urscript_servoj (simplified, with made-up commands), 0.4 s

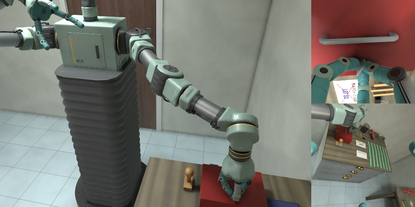R joints 99 22 -37 134 -125 101 -77, 335 47 516, 37 82 -44, 93 -35 14, 142, tips 0 -82 147, 71 41 147, -71 41 147. L joints 89 26 106 37 56 87 30, 533 654 88, 8 8 -99, -48 88 3, 4, tips 0 7 147, 14 -7 147, -7 -3 147. Torso joints 458. Camera 1058 517 722, -83 -18 -53, -21 98 0
right: servoj([1.7339, 0.3766, -0.6437, 2.3356, -2.1852, 1.7613, -1.3470])
right: rq_move(0)
right: set_thumb([0.000, -0.082, 0.147])
right: set_index([0.071, 0.041, 0.147])
right: set_middle([-0.071, 0.041, 0.147])
left: servoj([1.5455, 0.4570, 1.8487, 0.6501, 0.9691, 1.5197, 0.5266])
left: rq_move(248)
left: set_thumb([0.000, 0.007, 0.147])
left: set_index([0.014, -0.007, 0.147])
left: set_middle([-0.007, -0.003, 0.147])
set_torso([0.458])

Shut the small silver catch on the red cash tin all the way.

left: servoj([1.5270, 0.4546, 1.8038, 0.6537, 1.0168, 1.5440, 0.8737])
left: rq_move(255)
left: set_thumb([0.000, -0.002, 0.142])
left: set_index([0.001, -0.001, 0.141])
left: set_middle([0.004, 0.003, 0.140])
